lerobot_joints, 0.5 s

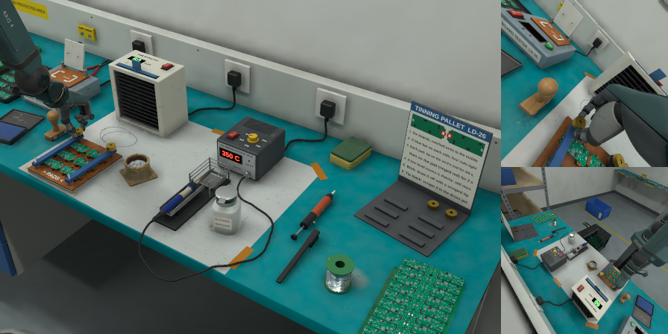R joints -22 29 135 -20 0, 467 184 48, 0 0 -100, 92 38 0, 9, tips 11 30 124, 18 63 125, 7 45 75. Torso joints 574. Base. Camera 39 -1150 917, 47 65 -60, 81 -59 0
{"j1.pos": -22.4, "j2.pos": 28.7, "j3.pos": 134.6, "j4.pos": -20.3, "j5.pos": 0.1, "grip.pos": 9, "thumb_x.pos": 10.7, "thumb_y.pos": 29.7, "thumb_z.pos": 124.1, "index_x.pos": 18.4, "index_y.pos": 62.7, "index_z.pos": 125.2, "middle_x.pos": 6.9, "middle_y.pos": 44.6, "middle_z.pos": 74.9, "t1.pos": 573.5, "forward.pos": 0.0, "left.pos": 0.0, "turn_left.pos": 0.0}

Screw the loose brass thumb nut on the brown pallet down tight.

{"j1.pos": -22.4, "j2.pos": 28.6, "j3.pos": 134.6, "j4.pos": -20.2, "j5.pos": 0.1, "grip.pos": 18, "thumb_x.pos": 11.1, "thumb_y.pos": 24.2, "thumb_z.pos": 124.3, "index_x.pos": 18.4, "index_y.pos": 67.6, "index_z.pos": 125.2, "middle_x.pos": 6.9, "middle_y.pos": 44.8, "middle_z.pos": 75.0, "t1.pos": 573.6, "forward.pos": 0.0, "left.pos": 0.0, "turn_left.pos": 0.0}
